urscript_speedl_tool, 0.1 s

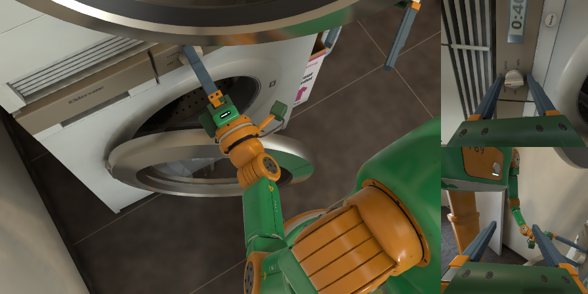R 201 696 368, -40 7 -91, -92 -2 40, 80. L -49 821 416, -47 0 88, 15 98 8, 55. Camera 883, 0 95 30, 100 0 0

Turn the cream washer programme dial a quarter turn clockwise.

speedl(in_tool([0.000, 0.000, 0.000, 0.00, 0.00, 0.00]), a=5) # right
rq_move(0) # right
speedl(in_tool([0.003, 0.001, 0.000, -0.01, -0.02, -0.01]), a=5) # left
rq_move(49) # left
